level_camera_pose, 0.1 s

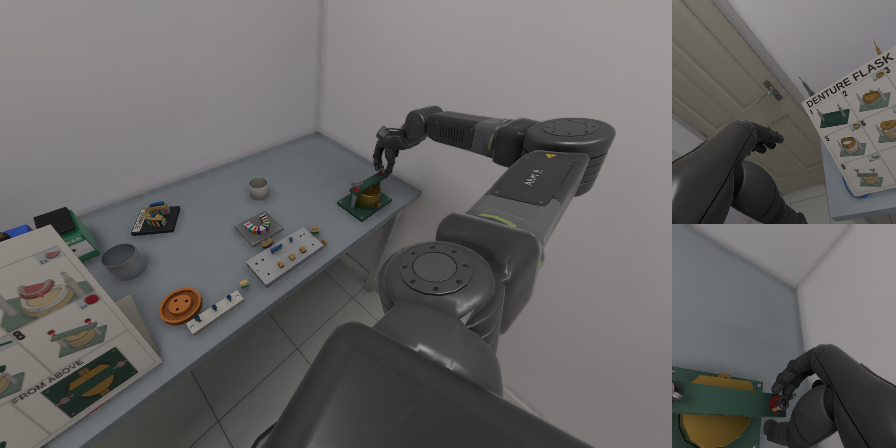R 186 444 694, 0 100 -1, -37 1 93, 30, tips 15 16 125, 24 58 125, 7 63 126, -10 40 66, -22 39 59. L -491 252 -215, -30 94 17, 81 34 -47, 96, tips 15 12 123, 21 -106 124, 4 -106 125, -13 -107 122, -28 -104 102. Base. Head -60 43. Camera 1317, 6 72 70, 100 -9 0
R547611424500600499463501593030t500500500i500500500m500500500r500500500l500500500 L377563196470594517581534453096t500500500i500500500m500500500r500500500l500500500 B500500500 E500500

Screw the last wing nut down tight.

R547611424500600499494501600000t502528494i498490496m499486494r500500497l501500498
